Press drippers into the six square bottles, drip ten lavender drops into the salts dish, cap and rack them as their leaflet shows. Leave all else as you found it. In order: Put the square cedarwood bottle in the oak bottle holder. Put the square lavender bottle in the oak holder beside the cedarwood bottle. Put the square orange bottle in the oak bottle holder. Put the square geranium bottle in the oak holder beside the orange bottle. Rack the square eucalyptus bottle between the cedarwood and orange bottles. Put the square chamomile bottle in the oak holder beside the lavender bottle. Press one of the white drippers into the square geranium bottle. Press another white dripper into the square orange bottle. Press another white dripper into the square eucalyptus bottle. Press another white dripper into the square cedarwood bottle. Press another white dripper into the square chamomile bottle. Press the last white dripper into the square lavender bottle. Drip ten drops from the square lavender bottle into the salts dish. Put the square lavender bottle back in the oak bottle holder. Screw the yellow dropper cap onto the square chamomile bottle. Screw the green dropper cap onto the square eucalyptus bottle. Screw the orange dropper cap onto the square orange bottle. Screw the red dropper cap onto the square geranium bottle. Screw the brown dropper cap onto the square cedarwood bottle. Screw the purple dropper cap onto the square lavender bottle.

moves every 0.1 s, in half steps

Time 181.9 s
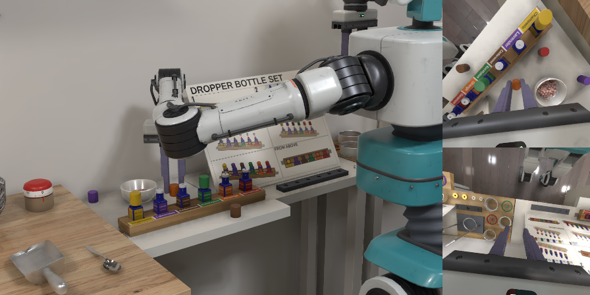C517 R592577675500600500416500446038e665528670 L470632597500600500400500505023e481574523

L527422501500444500500
L537442500500420500500e496482510
L540462502500408500500e496480507
L542476502500406497500e497486506
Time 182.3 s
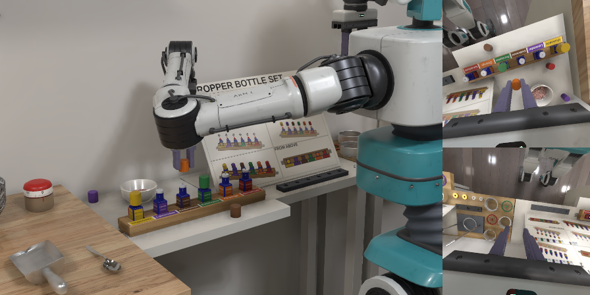C517 R592576675500600500416500446038e665528670 L478616597498600500413499450023e480570525

L542488502500406497500e497486503
L540494502501406499500e497488503
L541498501501406499500
L542500502501406499500
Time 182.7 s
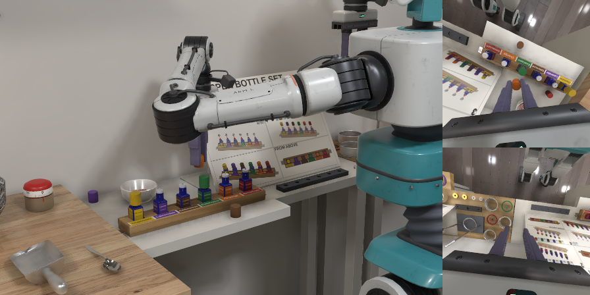C517 R592577675500600500416500446038e665528670 L487614598499600500467500406023e480568526

L542502502500406500500e499494507
L542504502500406500500e499490510
L541504504501406499500e499496507
L540508502501408499500
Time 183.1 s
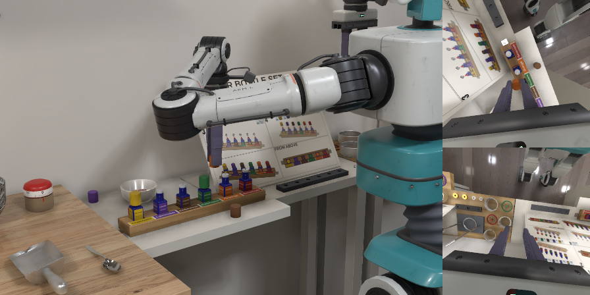C517 R592577675500600500416500446038e665528670 L496615598499600500537500407023e479567528

L531512502501424499500
L523514500501446499500
L511510500500472500500
L503502500500492500500
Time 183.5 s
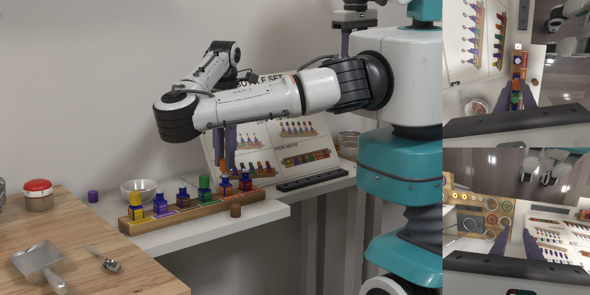C517 R592576675500600500416500446038e665528670 L501618598499600500572501431023e480569529

hold
hold
hold
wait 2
L500514500
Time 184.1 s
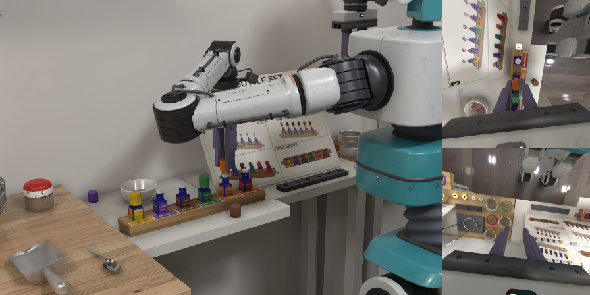C517 R592576675500600500416500446038e665528670 L501617598499600500572500431023e480569529

L500528500500502500500
L500530500
L500524500
L500514500
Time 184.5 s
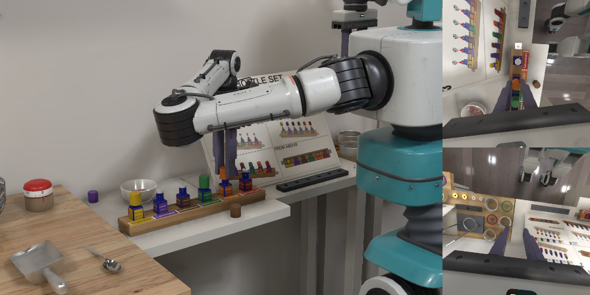C517 R592576675500600500416500446038e665528670 L501623598499600500571500430023e480571528

hold
hold
L499504501500542500500
L499504501500586500500
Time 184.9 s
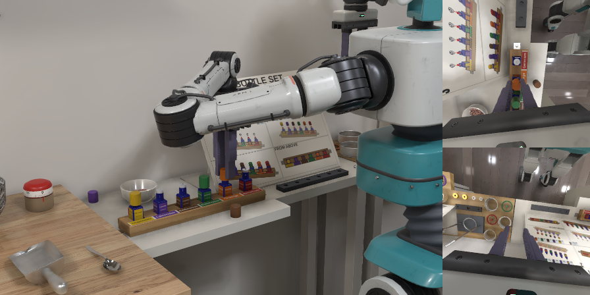C517 R592576675500600500416500446038e665528670 L501623598500600500568500427023e480571528

L500504500500602500500
L500504500500604500500
L500504500500604500500
L500504500500604500500e499492496
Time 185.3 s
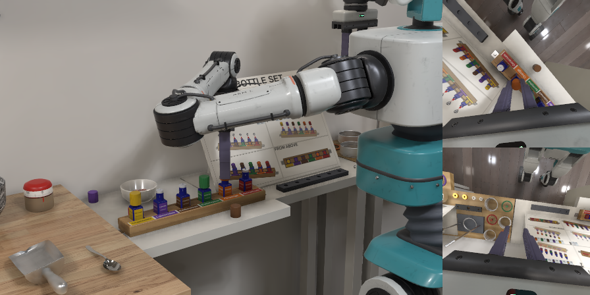C517 R592576675500600500416500446038e665528670 L501623598500600500489500401023e480571528

L500504500500604500500
L500504500500604500500
L500504500500604500500
L500504500500604500500
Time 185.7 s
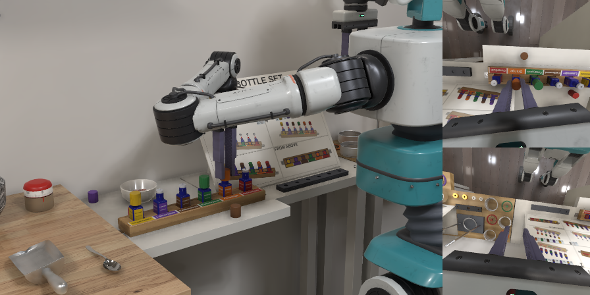C517 R592576675500600500416500446038e665528670 L501624598499600500422500437023e480570528

L501504501500602500500
L501504501500602500500
L500504500499604499500
L500504500499604499500e499492499
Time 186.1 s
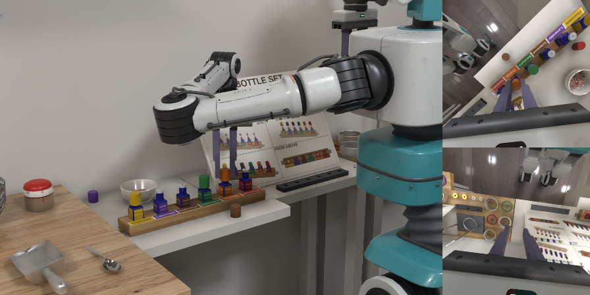C517 R592576675500600500416500446038e665528670 L501624598499600500400499500023e480569528

L500504500500604500500
L500504500500604500500
L500504500500604500500
L500504500500604500500
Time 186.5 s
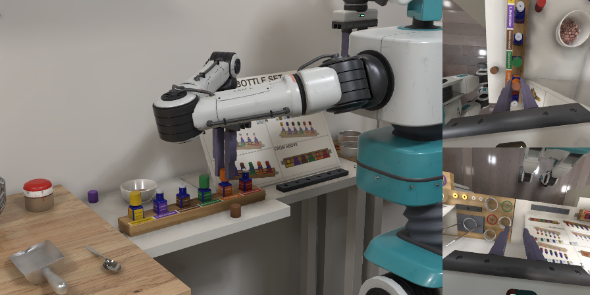C517 R592576675500600500416500446038e665528670 L501624598499600500436500577023e480568527

L500504500500604500500
L500504500499604499500
L500504500499604499500
L500504500500604500500
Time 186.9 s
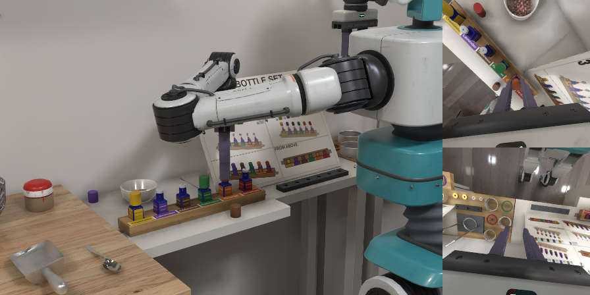C517 R592576675500600500416500446038e665528670 L501624598500600500509500600023e480568527

L500504500500604500500e499492499
L500504500500602500500
L500504500500602500500
L500504500500604500500
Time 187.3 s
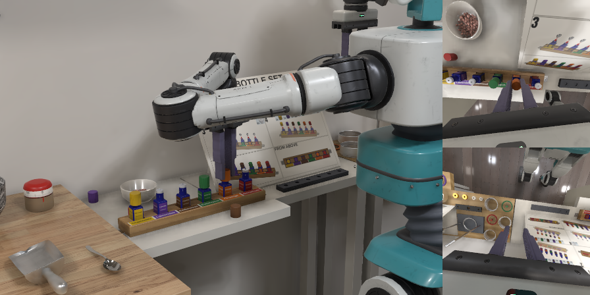C517 R592576675500600500416500446038e665528670 L501624598500600500569500572023e479567527

L500504500500604500500
L500504500499596501500
L500504500499560501500
L500504500500522500500
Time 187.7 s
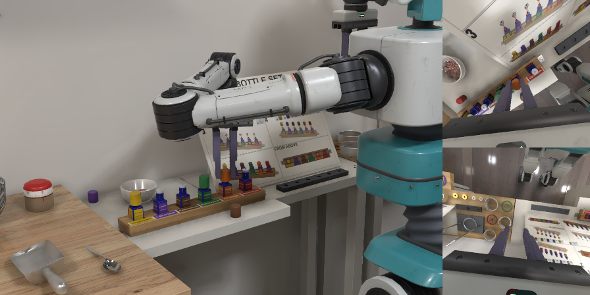C517 R592576675500600500416500446038e665528670 L501624598500600500600500509023e479567528

hold
hold
L500500500
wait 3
L500500500500500500510
L500500500500500500508
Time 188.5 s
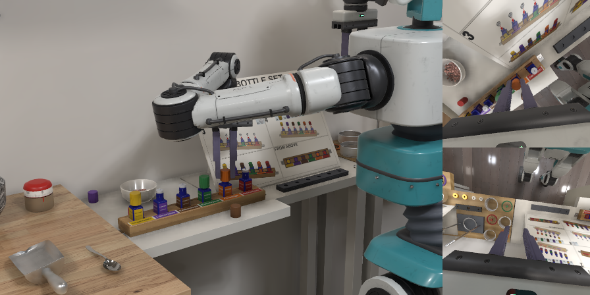C517 R592576675500600500416500446038e665528670 L501624598500600500600500504023e479567527

hold
hold
L500500500500498500500
L500502500500464500500
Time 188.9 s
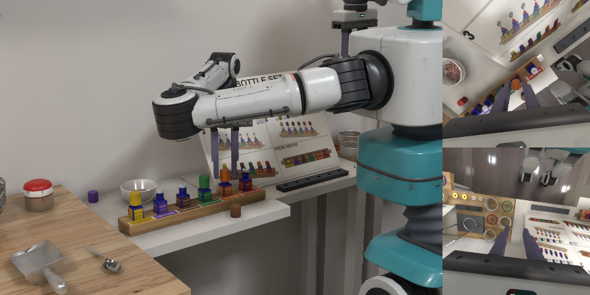C517 R592576675500600500416500446038e665528670 L501624598500600500600500509031e479567527

L500504500500420500500
L500504500500398500500
L500502500500394500500
L500500500500392500500
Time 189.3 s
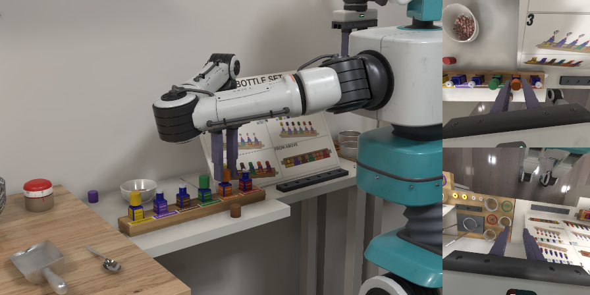C517 R592576675500600500416500446038e665528670 L501625598500600500566500575031e480568527

L499500501500392500500
L500500500500392500500
L500500500500392500500e500498500
L499500499499392501500
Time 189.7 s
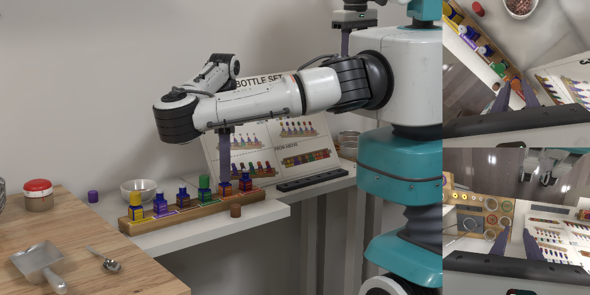C517 R592576675500600500416500446038e665528670 L501625598500600500490500599031e480569527

L500500500499392501500
L500500500500392500500
L500500500500392500500
L500500500500392500500
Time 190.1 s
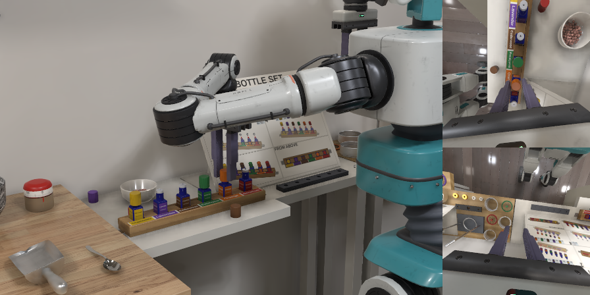C517 R592576675500600500416500446038e665528670 L501625598500600500420500560031e480570528

L500500500500394500500e499498496
L500500500500394500500
L500500500500392500500
L500500500500392500500
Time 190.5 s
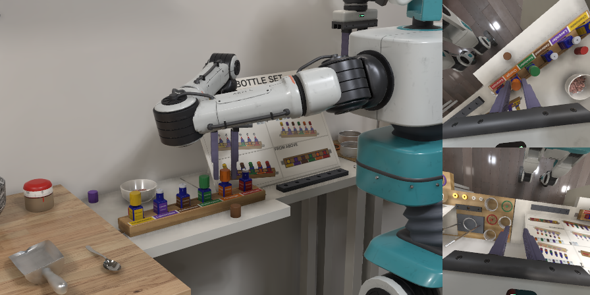C517 R592576675500600500416500446038e665528670 L501625598500600500400500493031e480570528

L500500500500396500500
L500500500500430500500
L500500500500472500500
hold
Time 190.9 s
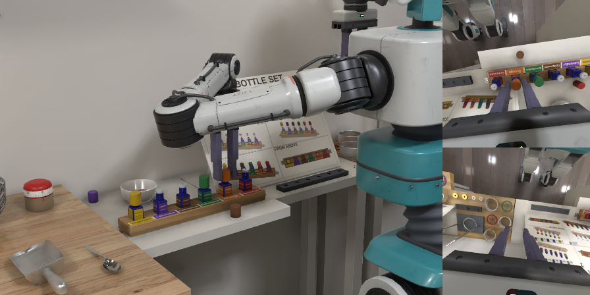C517 R592576675500600500416500446038e665528670 L501625598500600500417500444031e480571528

hold
L500500500500500500469
hold
hold
hold
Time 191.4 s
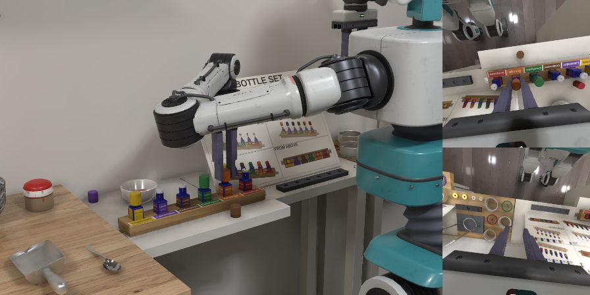C517 R592576675500600500416500446038e665528670 L501625598500600500418500443023e480571528

L500500500500504500500
L500500500500538500500
L500500500500580500500
L500500500500602500500e499490499
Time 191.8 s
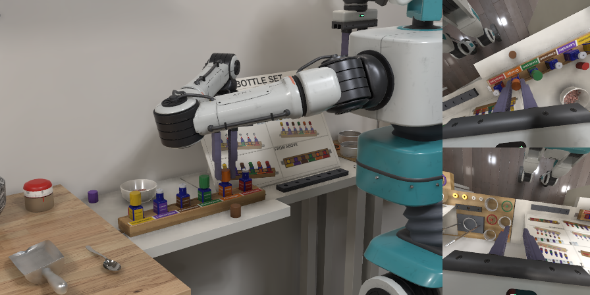C517 R592576675500600500416500446038e665528670 L501625598500600500402500480023e480571528

L500502500500608500500
L500502500500608500500
L500500500500608500500
L500500500500608500500
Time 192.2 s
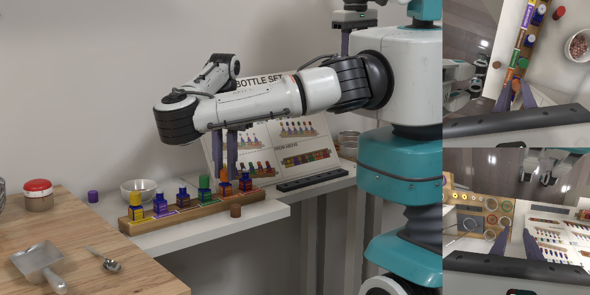C517 R592577675500600500416500446038e665528670 L501625598500600500419500559023e480570528

L500502500500608500500
L500502500500608500500
L500502500500608500500
L500502500500608500500
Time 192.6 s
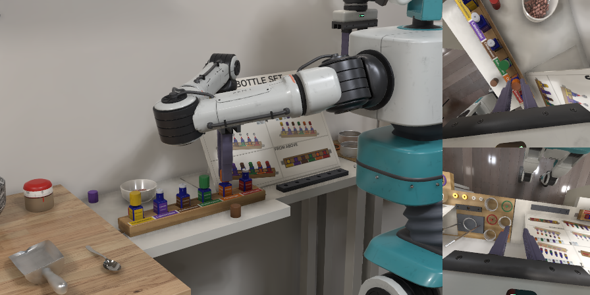C517 R592576675500600500416500446038e665528670 L501625598500600500488500599023e480570528

L499502501500608500500e497488497
L497502500500608500500
L497502500500608500500
L499502501501608501500
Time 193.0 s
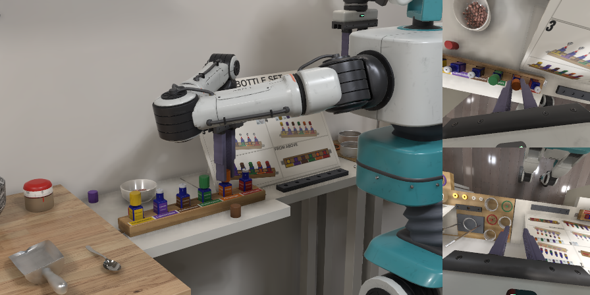C517 R592576675500600500416500446038e665528670 L501625598500600499565500576023e480568527

L499502501501608501500
L499502501501608501500
L499502501500604500500
L499500501500570500500
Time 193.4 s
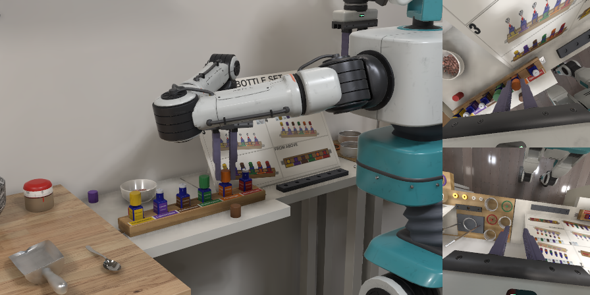C517 R592576675500600500416500446038e665528670 L501625598500600499600500509023e480568527

L499500501501528501500
L499500501501506501500
hold
L499500501500500500510
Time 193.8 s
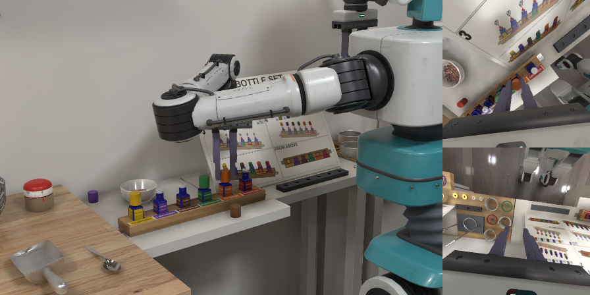C517 R592576675500600500416500446038e665528670 L501625598500600500600500503023e480568527

L499500501501500501508
hold
hold
hold
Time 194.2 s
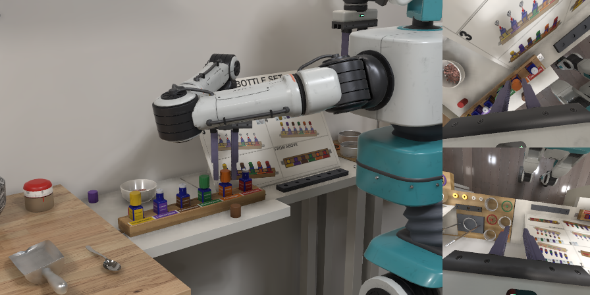C517 R592576675500600500416500446038e665528670 L501625598500600500600500503031e480568527

hold
L501500499500496500500
L501500499500464500500
L500502500500424500500
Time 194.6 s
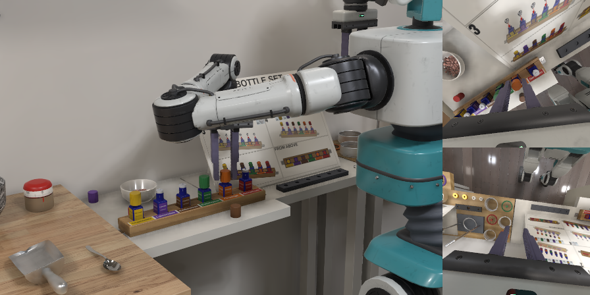C517 R592576675500600500416500446038e665528670 L501625598500600500597500522031e480568527

L500502500500404500500
L500500500500398500500
L500498500500398500500e499494499
L500500500500398500500
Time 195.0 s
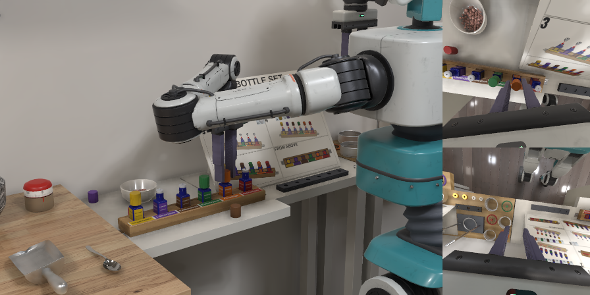C517 R592576675500600500416500446038e665528670 L501625598500600500554500584031e480568527

L500500500500396500500
L500500500500398500500
L500500500500398500500
L500500500500398500500
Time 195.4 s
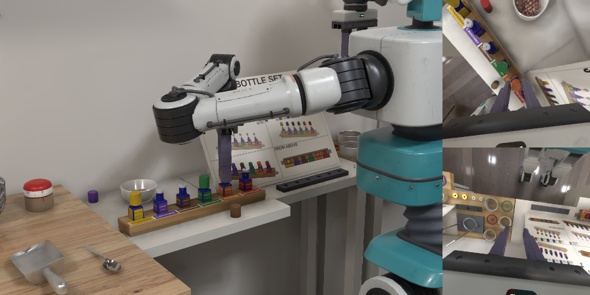C517 R592576675500600500416500446038e665528670 L501625598500600500479500598031e480569527

L500500500500398500500
L500500500500398500500
L500500500500398500500
L500500500500398500500
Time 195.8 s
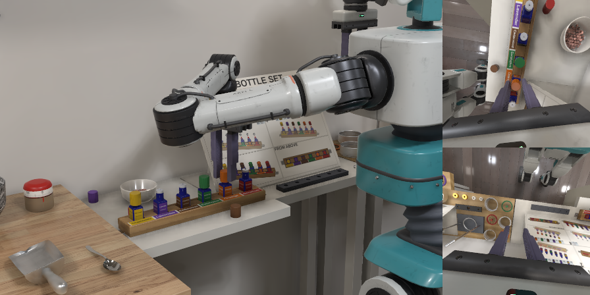C517 R592576675500600500416500446038e665528670 L501625598500600500422500563031e480570527

L500500500500398500500e500500500
L500500500500398500500
L500500500500398500500
L500500500500398500500
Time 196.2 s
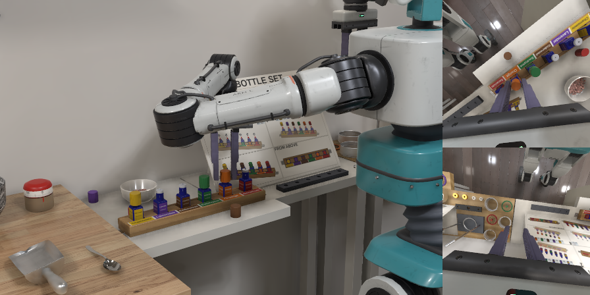C517 R592576675500600500416500446038e665528670 L501625598500600500402500480031e480571528

L500500500500396500500
L500500500500400500500e500498503
L500500500500434500500
L500500500500474500500
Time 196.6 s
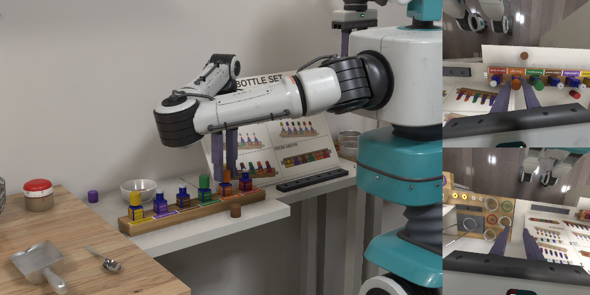C517 R592577675500600500416500446038e665528670 L501625598500600500430499429031e480571528

hold
hold
L500500500500500500469
hold
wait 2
